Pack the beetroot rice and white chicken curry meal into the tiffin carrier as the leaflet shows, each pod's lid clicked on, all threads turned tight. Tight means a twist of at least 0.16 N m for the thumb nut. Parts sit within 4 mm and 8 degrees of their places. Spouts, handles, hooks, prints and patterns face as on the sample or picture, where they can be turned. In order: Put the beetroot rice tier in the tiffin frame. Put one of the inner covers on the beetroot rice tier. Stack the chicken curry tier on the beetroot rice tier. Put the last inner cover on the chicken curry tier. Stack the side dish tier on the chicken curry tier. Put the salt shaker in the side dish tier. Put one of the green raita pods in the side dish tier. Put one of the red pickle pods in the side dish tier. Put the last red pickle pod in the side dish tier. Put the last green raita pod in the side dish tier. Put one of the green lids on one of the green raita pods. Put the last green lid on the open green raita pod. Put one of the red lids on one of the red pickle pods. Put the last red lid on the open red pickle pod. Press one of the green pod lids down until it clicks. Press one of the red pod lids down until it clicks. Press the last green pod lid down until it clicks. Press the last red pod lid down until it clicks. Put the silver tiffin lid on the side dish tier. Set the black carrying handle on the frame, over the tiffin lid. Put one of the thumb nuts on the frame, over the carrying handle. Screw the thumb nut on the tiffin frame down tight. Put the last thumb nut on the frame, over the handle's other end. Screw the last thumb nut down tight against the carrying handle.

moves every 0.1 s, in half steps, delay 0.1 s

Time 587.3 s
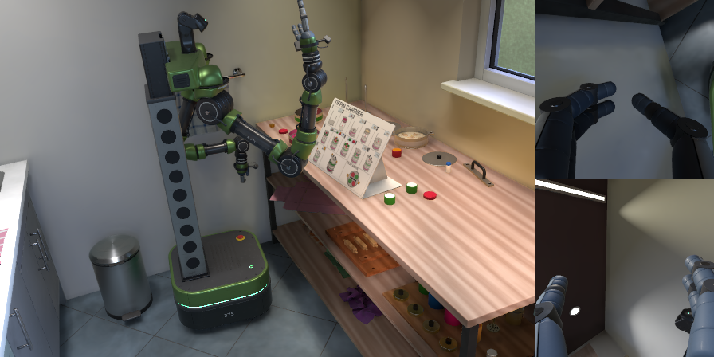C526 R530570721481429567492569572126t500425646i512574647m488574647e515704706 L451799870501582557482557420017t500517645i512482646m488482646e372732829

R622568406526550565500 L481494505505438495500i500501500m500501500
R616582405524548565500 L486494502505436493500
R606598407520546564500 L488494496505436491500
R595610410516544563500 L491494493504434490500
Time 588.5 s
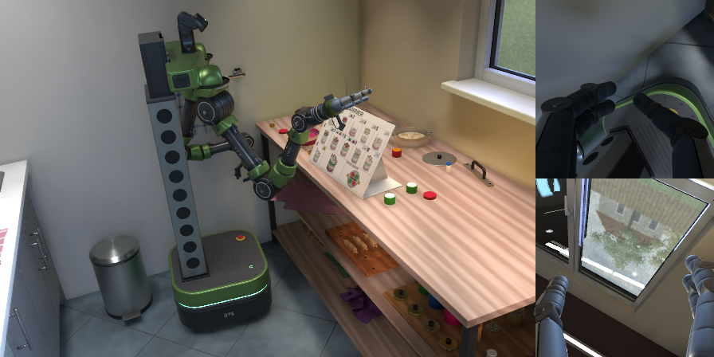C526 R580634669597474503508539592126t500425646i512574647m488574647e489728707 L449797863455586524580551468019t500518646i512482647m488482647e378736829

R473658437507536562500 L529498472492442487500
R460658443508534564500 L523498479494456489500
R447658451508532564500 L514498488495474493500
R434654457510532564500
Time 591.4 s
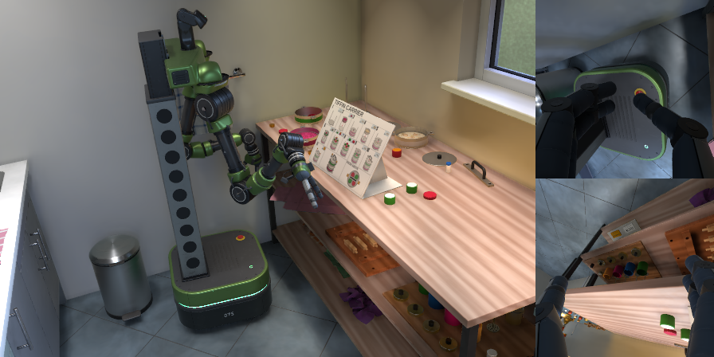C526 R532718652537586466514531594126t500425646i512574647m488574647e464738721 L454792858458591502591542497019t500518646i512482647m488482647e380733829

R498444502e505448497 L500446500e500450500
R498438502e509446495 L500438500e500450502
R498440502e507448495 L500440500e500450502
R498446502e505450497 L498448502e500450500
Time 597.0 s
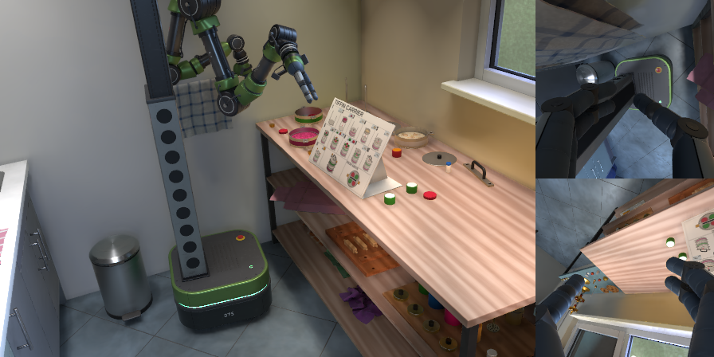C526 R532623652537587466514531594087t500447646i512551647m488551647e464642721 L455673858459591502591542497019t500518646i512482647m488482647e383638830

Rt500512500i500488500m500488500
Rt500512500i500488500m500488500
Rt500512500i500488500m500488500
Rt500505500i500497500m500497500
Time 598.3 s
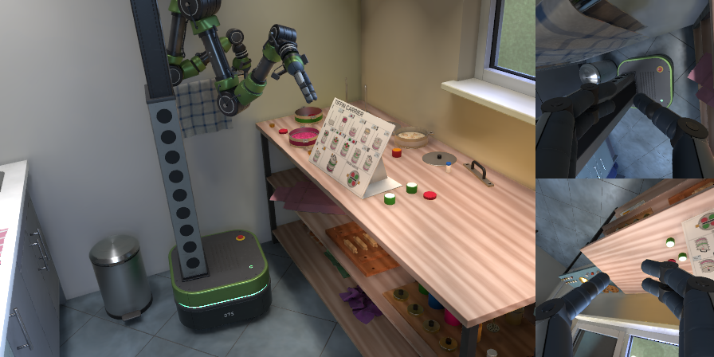C526 R532623653537587466514531594035t500474645i512526646m488526646e463642721 L454667858458591502591542497019t500518646i512482647m488482647e385639831

B502497497
B508487487
Rt500499500 B517473475
B524461464
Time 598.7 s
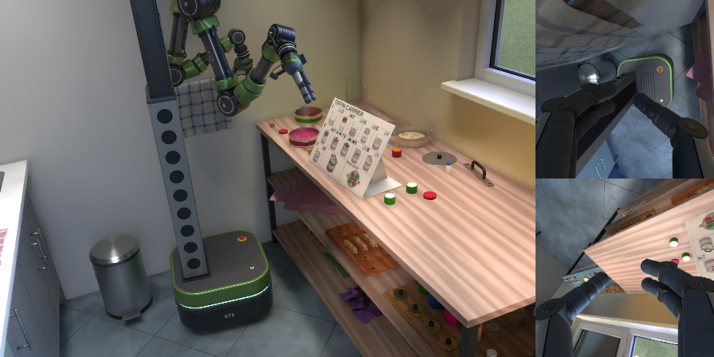C526 R530622648536586465517531593036t500473646i512526647m488526647e464642718 L458668855459591503591542495019t500518646i512482647m488482647e388639829

B527455459
B527454458
B524459463
B518470473
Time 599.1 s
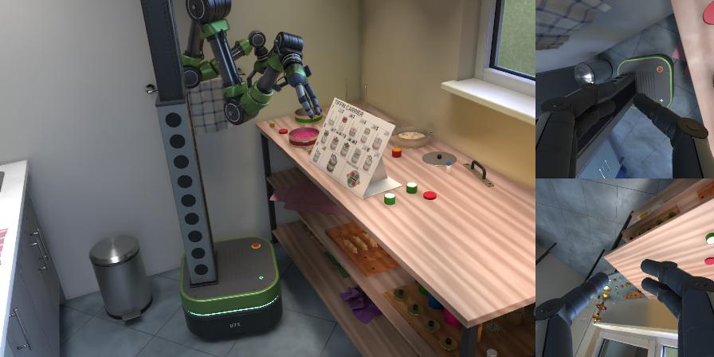C526 R531624615531587461528531591036t500473646i512526647m488526647e471642697 L484667830458590509589543484019t500518646i512482647m488482647e408639817

B509485485
B505494492
B510490487
B521478475
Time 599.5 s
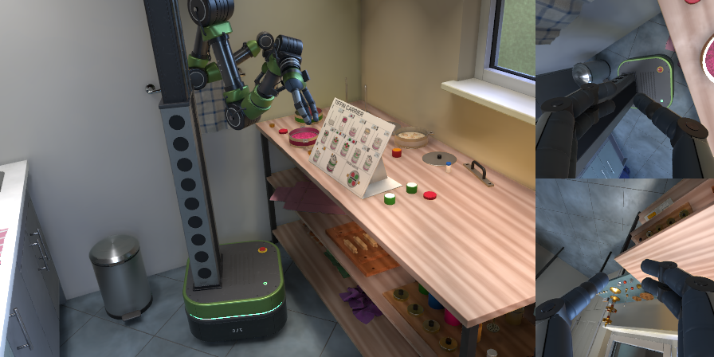C526 R528623606530587460531531590036t500473645i512526647m488526647e473642687 L490667822459591510588542480019t500518646i512482647m488482647e416639808

B531466464
B536460458
B536460458
B531465464
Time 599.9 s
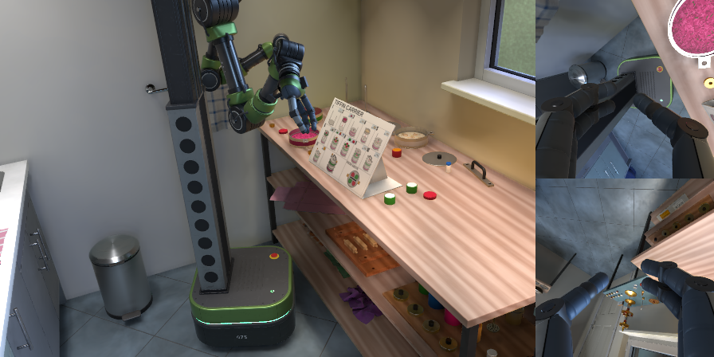C526 R524624582525587457541531586036t500473645i512526647m488526647e478642670 L511668801460591515586542470019t500518646i512482647m488482647e434639799

B522475474
B510489487
hold
hold
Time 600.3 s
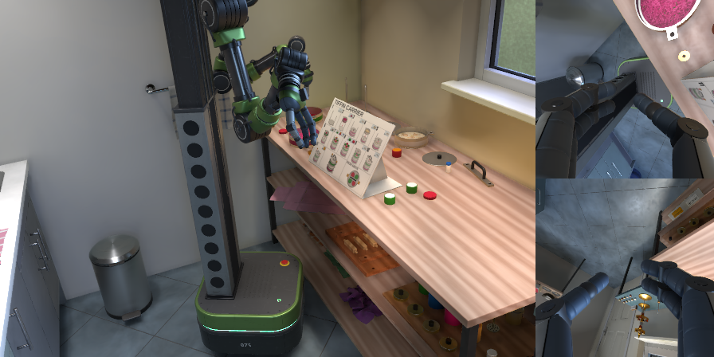C526 R521624566522587455547531583036t500473645i512526647m488526647e481642657 L522667786461590518583543465019t500518646i512482647m488482647e447639786

hold
hold
hold
hold
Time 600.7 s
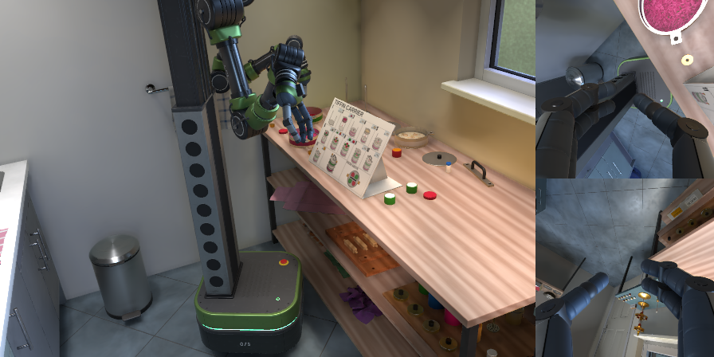C526 R520623570522586455547531583036t500473645i512526647m488526647e481642657 L521668789462591517584542465019t500518646i512482647m488482647e447639788

hold
hold
hold
hold
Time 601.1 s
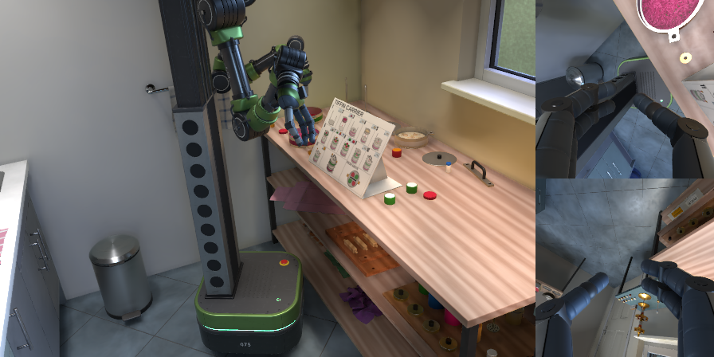C526 R520623568522587455547531583036t500473645i512526647m488526647e481642657 L521667788462591517584542465019t500518646i512482647m488482647e447639787

hold
L517498504499500496500
L537496510498500490500
L569494524494502483500
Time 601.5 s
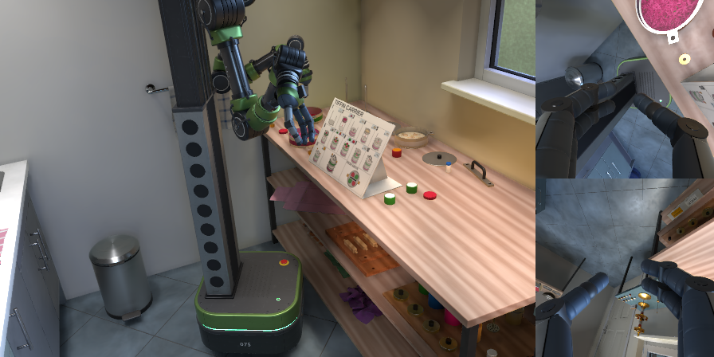C526 R520623568522587455547531583036t500473645i512526647m488526647e481642657 L523667788463591517584541465019t500518646i512482647m488482647e448639787

L594492539493502477500
L608486554494502473500
L612482564498502470500
L606478575500502469500
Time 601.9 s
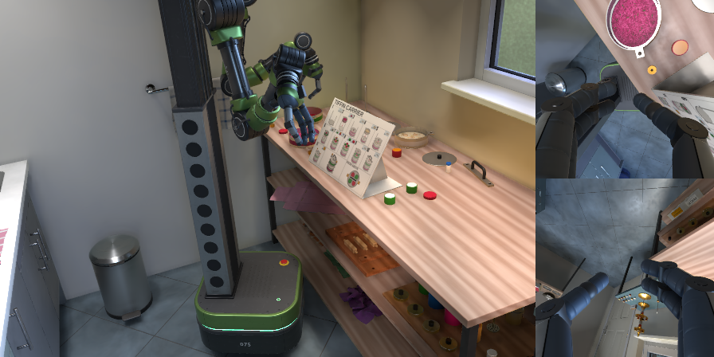C526 R520623568522587455547531583036t500473645i512526647m488526647e481642657 L540666795476596514589528463019t500518646i512482647m488482647e458643784

L600476585501500469500
L588474596504500471500
L578474604506500470500
R497498503 L563476613506498472500
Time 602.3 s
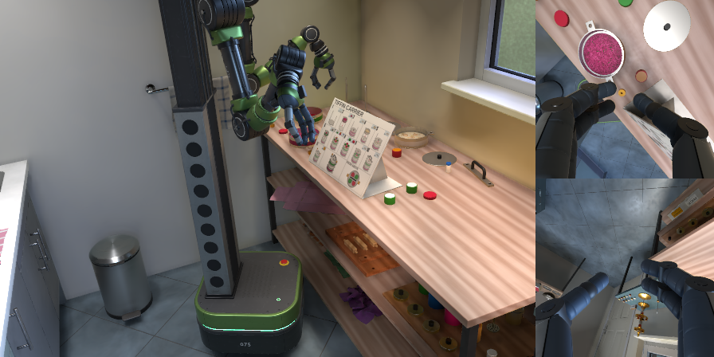C526 R521623568522587455547531583036t500473645i512526647m488526647e481642657 L558662810494599514592511462019t500518646i512482647m488482647e472645784

L549482620507498474500
L529490627509496476500
L511498628509496477500
L488514625508492480500
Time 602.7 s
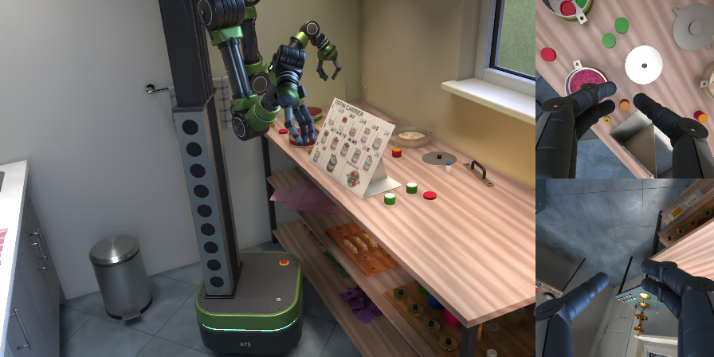C526 R521623568522587455547531583036t500473645i512526647m488526647e481642657 L567659832509598518593498464019t500518646i512482647m488482647e482645787

L467528620506492482500
L443548604503488485500
L426562585499488488500
L412576558496486491500
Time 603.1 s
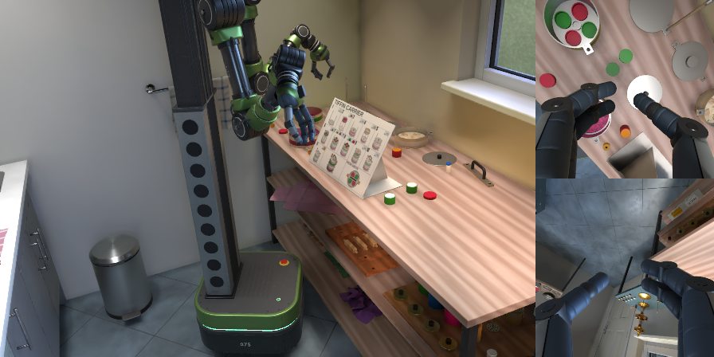C526 R520623569522586455547531583036t500473645i512526647m488526647e481642657 L561665853518596522595489469019t500518646i512482647m488482647e482645787

L405584535494486493500
L404590510492484493500
L404592490490482494500
L408592471489482494500
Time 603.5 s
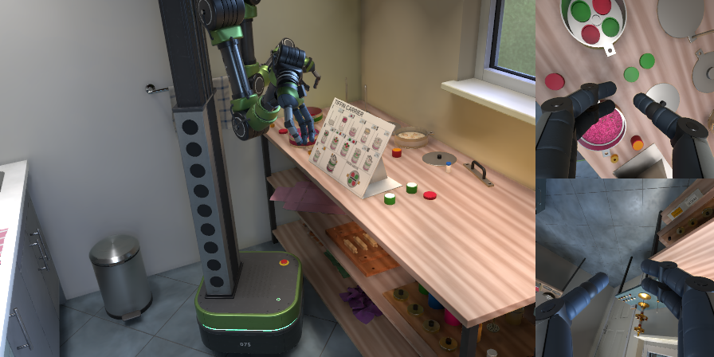C526 R520623569522586455547531583036t500473645i512526647m488526647e481642657 L547678859521596520596484477019t500518646i512482647m488482647e477645779

L411592456487482495500
L417588440486480493500
L425586428484478493500
L433580416484478493500
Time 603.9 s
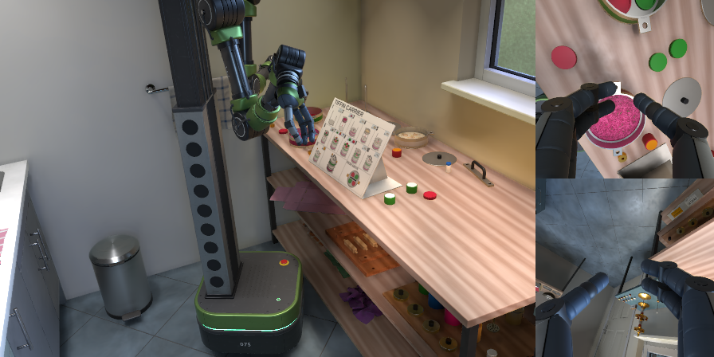C526 R520623568522586455547531583036t500473645i512526647m488526647e481642657 L530696850524596514597477492019t500518646i512482647m488482647e473642764

L441576406484478493500
L450570400486478491500
L460562400486478491500
L472548416489482494500
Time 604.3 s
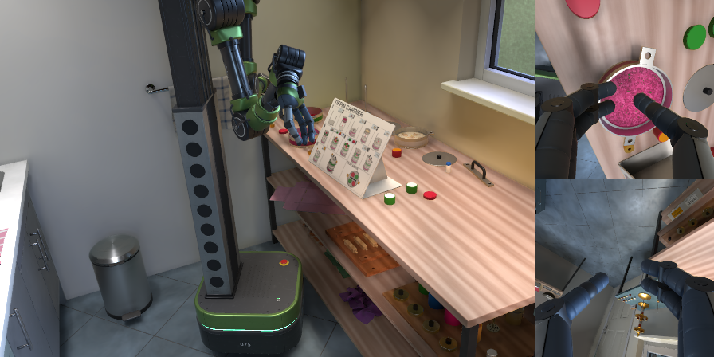C526 R520623568522586455547531583036t500473645i512526647m488526647e481642657 L520710833527596508596472507019t500518646i512482647m488482647e474637748

L481532439491486496500
L488518466
hold
hold
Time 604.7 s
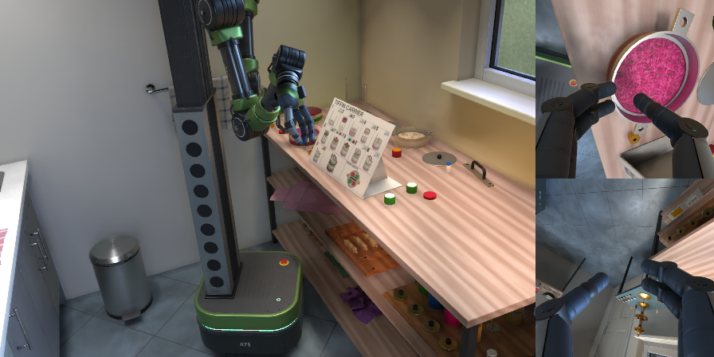C526 R520623568522587455547531583036t500473645i512526647m488526647e481642657 L517716822529595505594470516019t500518646i512482647m488482647e477632739

hold
hold
L495512503
L490526502
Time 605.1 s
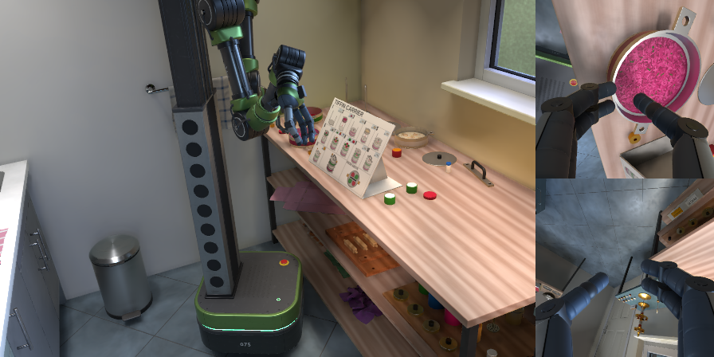C526 R520623568522587455547531583036t500473645i512526647m488526647e481642657 L517716822529595505594470516019t500518646i512482647m488482647e477632738

L488542503
L490548502498500500500
L492542502
L497528503
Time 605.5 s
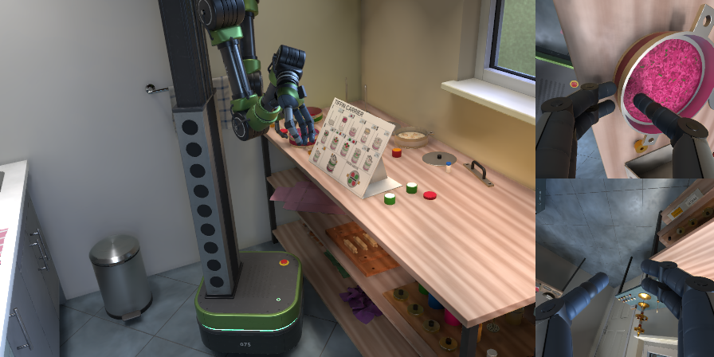C526 R520623568522587455547531583036t500473645i512526647m488526647e481642657 L515722822529595505594470516019t500518646i512482647m488482647e479634741

L498514500
hold
hold
hold
Lt500495500i500505500m500505500
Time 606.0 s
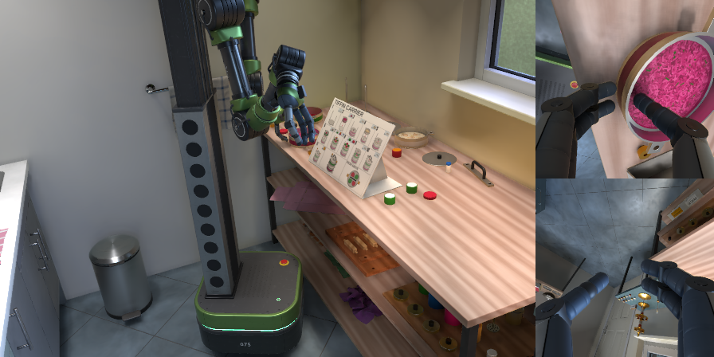C526 R520623568522587455547531583036t500473645i512526647m488526647e481642657 L515725822529596505594471516019t500518646i512482647m488482647e480634742

hold
Lt500495500i500505500m500505500
Lt500495500i500505500m500505500
Lt500495500i500505500m500505500
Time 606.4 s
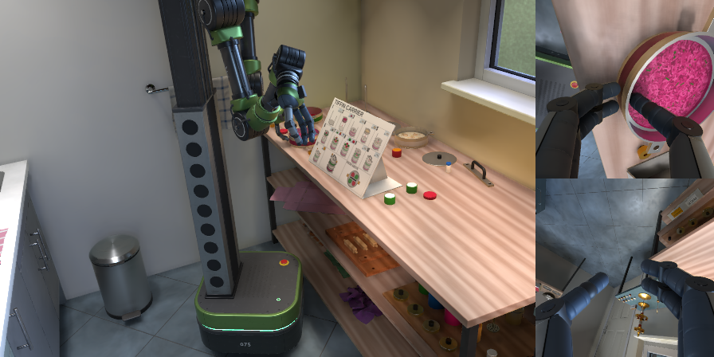C526 R520623568522587455547531583036t500473645i512526647m488526647e481642657 L515725822529596505594471516009t500513646i512487647m488487647e480634742

Lt500495500i500505500m500505500
Lt500495500i500505500m500505500
Lt500499500i500505500m500503500
Lt500484491i500512494m500512494
Lt500470479i500523486m500524486
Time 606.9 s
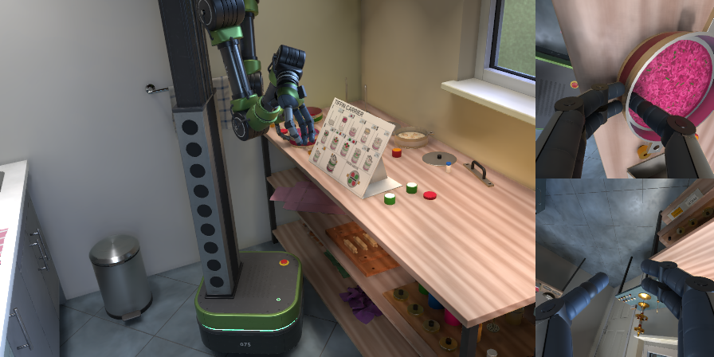C526 R520623568522587455547531583036t500473645i512526647m488526647e481642657 L515725822529596505594471516000t500509646i512492647m488492647e480634742

Lt500461468i500531479m500532479
Lm500531480
L498494502t500463470
L498488502
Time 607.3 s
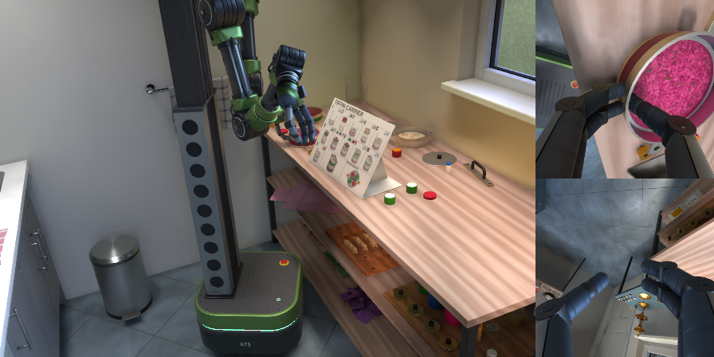C526 R521623568522587455547531583036t500473645i512526647m488526647e481642657 L515726822529596505594471516000t500507644i512494646m488493646e479635742

L498476502
L501464504
L508452510500498498500
L519444521499496496500
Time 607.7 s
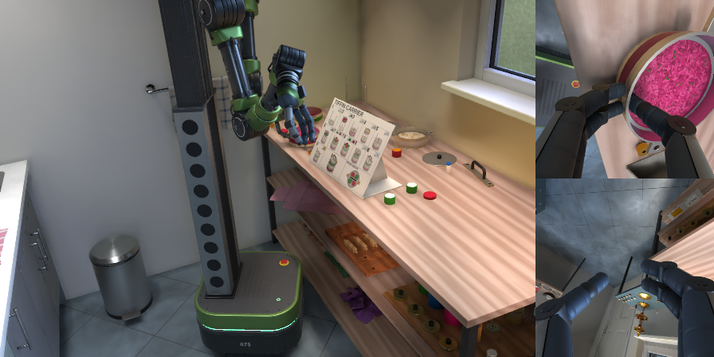C526 R521623568522587455547531583036t500473645i512526647m488526647e481642657 L515723822528596505594472516000t500507644i512493646m488493646e479634741

L534438536500492498500
L550434551502490498500
L567432563502488498500
L577432573501486496500
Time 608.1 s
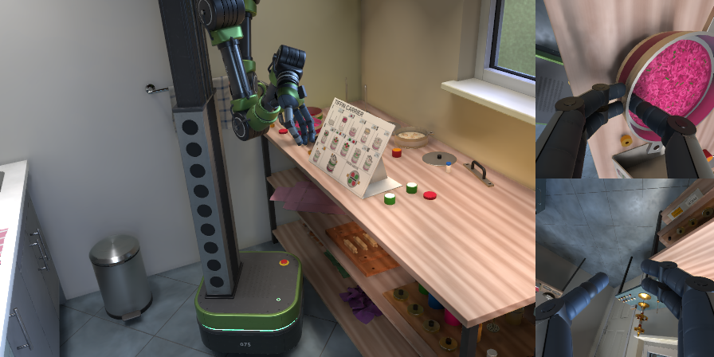C526 R521623568522587455547531583036t500473645i512526647m488526647e481642657 L520712828527596505594472520000t500507644i512493646m488493646e472634742

L587432579501486496500
L590434583501486496500
L591438583499486496500
L590440585500484498500
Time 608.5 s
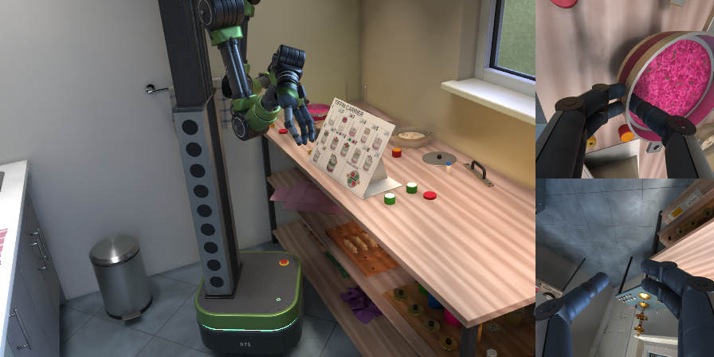C526 R520623568522587455547531583036t500473645i512526647m488526647e481642657 L535701841527596508592472528000t500507644i512494646m488493646e466639756

L592442584502484498500
L592442584502486498500
L592444584501486496500
L590446585501486496500
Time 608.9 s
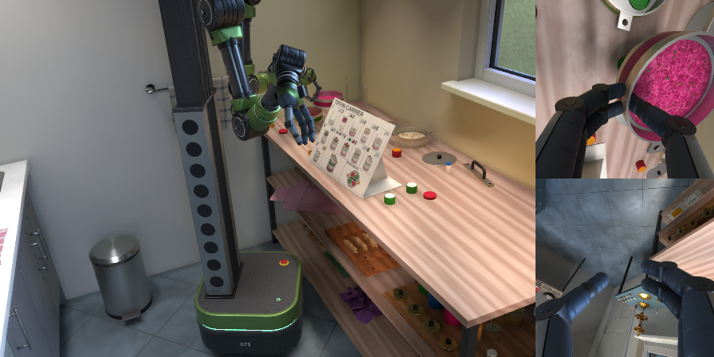C526 R521623569522587455547531583036t500473645i512526647m488526647e481642657 L552691857526596510589472536000t500507644i512494646m488493646e472644774

L592448586502486498500
L592450586502486498500
L592450586502486498500
L592454586502484498500
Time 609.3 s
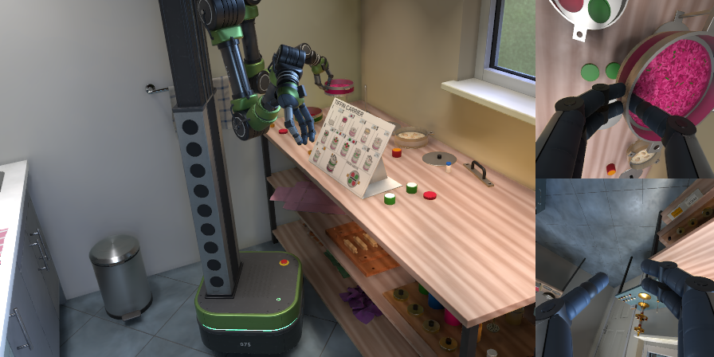C526 R521623569522586455547531583036t500473645i512526647m488526647e481642657 L567683870526596512586472543000t500507644i512493646m488493646e485645792

L594458586502484498500
L594466586502486498500
L584476576503488497500
L564488560503490497500
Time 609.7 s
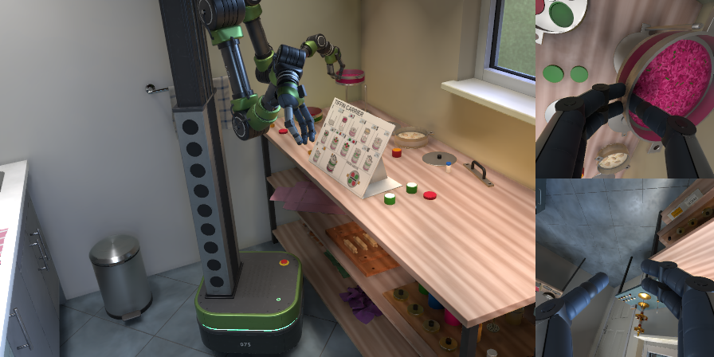C526 R521623569522586455547531583036t500473645i512526647m488526647e481642657 L587676888524596514581472552000t500507644i512494646m488493646e501641808

L539496539
L516498519
L501496504502498498500
hold
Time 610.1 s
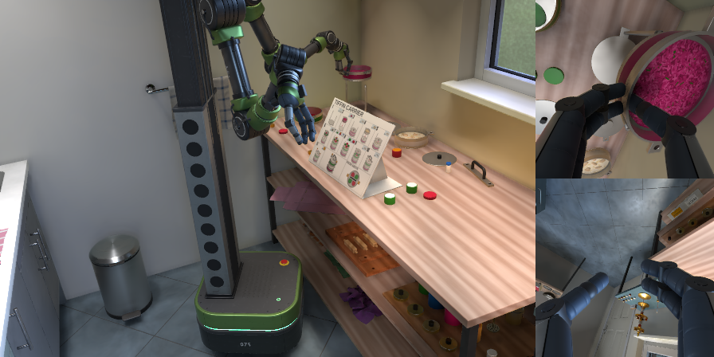C526 R521623569522586455547531583036t500473645i512526647m488526647e481642657 L596675897523596516579472555000t500507644i512493646m488493646e509636816

hold
L498496498503500495500
hold
hold
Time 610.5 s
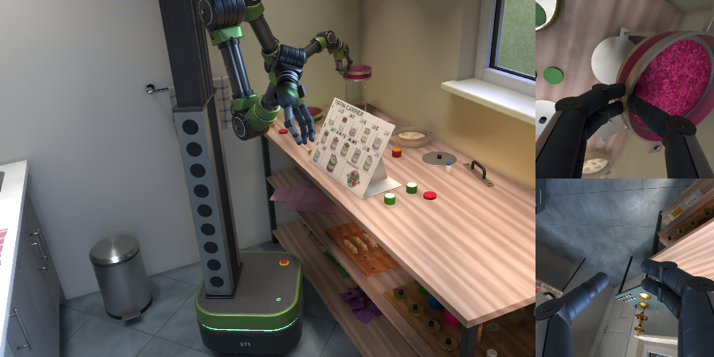C526 R520623569522586455547531583036t500473645i512526647m488526647e481642657 L596675897524596516578471556000t500507644i512493646m488493646e509636816

hold
L485496477501502496500
L475502460503502495500
L474522456503502495500
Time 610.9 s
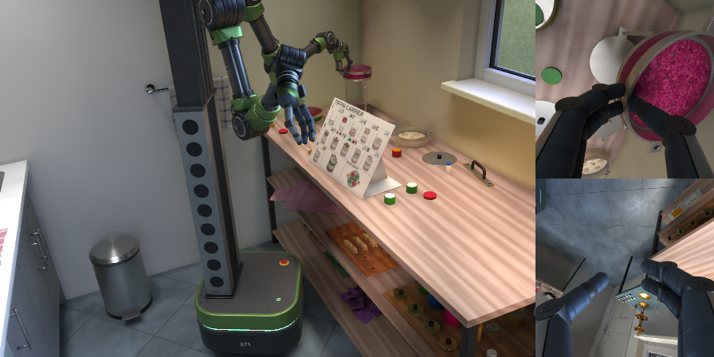C526 R521623569522586455547531583036t500473645i512526647m488526647e481642657 L596675896525595517578470555000t500507644i512493646m488494646e508637815

L481540469503502495500
L490550484
L495546495
L498530498
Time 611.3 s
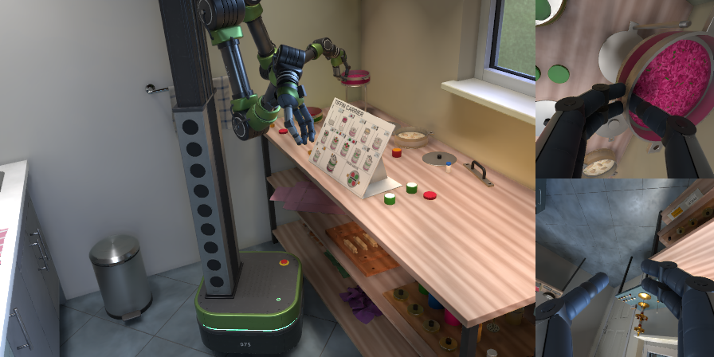C526 R520623569522586455547531583036t500473645i512526647m488526647e481642657 L592682890527595517578468554000t500507644i512493646m488493646e503640810

hold
hold
hold
hold
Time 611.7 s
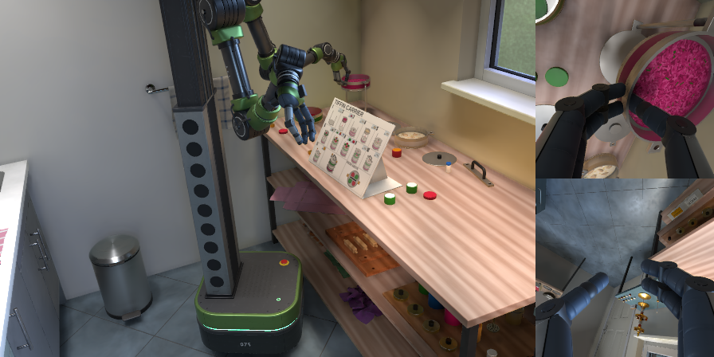C526 R521623569522586455547531583036t500473645i512526647m488526647e481642657 L592686890527595517578469554000t500507644i512493646m488493646e503640809

hold
L498494498
L497492497
hold
hold
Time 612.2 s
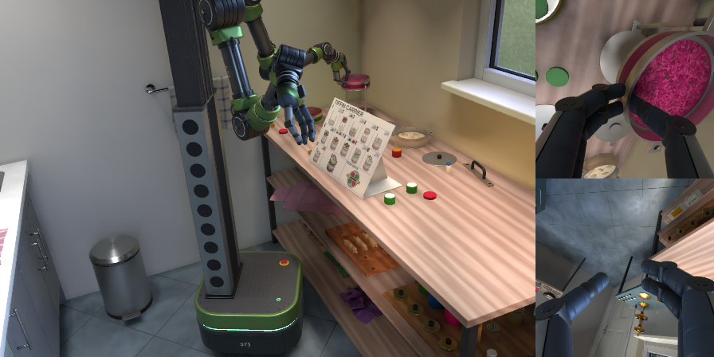C526 R521623569522586455547531583036t500473645i512526647m488526647e481642657 L592686890527595517578468554000t500507644i512493646m488493646e503640809

hold
L498496498
L498498500
L498504500
L498508500
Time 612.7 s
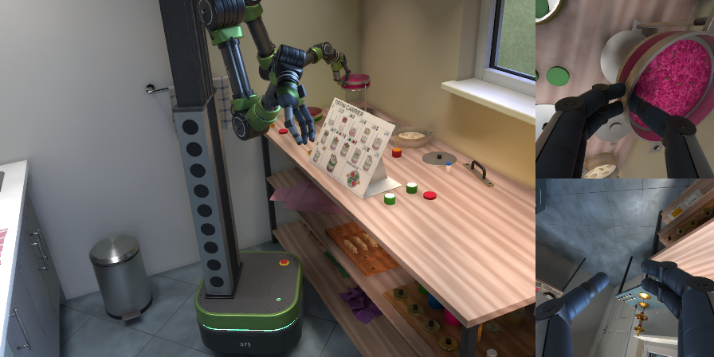C526 R521623569522586455547531583036t500473645i512526647m488526647e481642657 L592686890527595517578468554000t500507644i512493646m488493646e503640809

L498514500
L498516500
L498516498502502498500
L498512498
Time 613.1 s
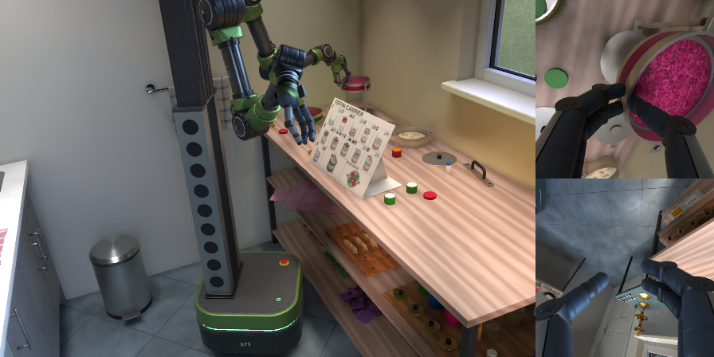C526 R521623569522586455547531583036t500473645i512526647m488526647e481642657 L592689890526595517578469554000t500507644i512493646m488493646e503640809

hold
hold
hold
L496506499
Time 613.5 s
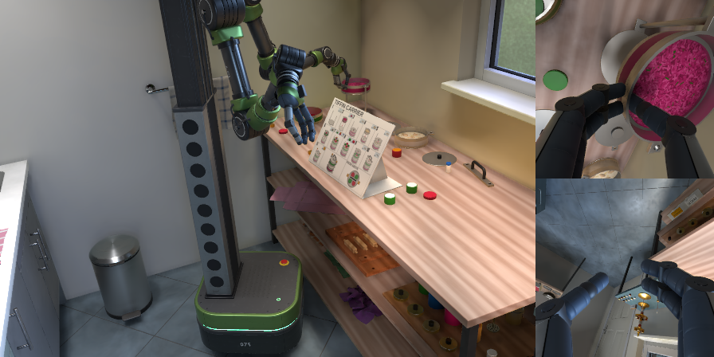C526 R521623569522586455547531583036t500473645i512526647m488526647e481642657 L592691890527595517579468553000t500507644i512493646m488493646e503640809

L496522499
L498546498
L498566498
L498580498
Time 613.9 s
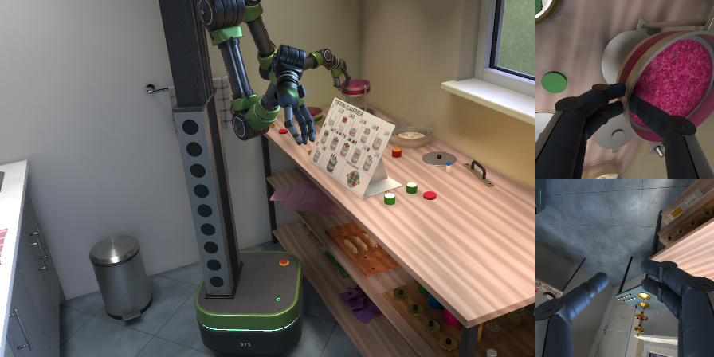C526 R521623569522586455547531583036t500473645i512526647m488526647e481642657 L592695890527595517579468553000t500507644i512493646m488494646e503640810

L496588499
L498588498
L498584498
L498570498
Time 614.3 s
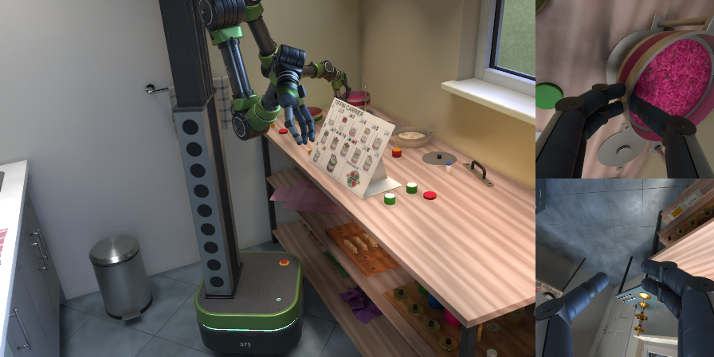C526 R521623569522586455547531583036t500473645i512526647m488526647e481642657 L592711890527595517579468553000t500507644i512493646m488494646e506638812

L498556498t500463471i500531479m500531480
L498534498
L496516499
hold
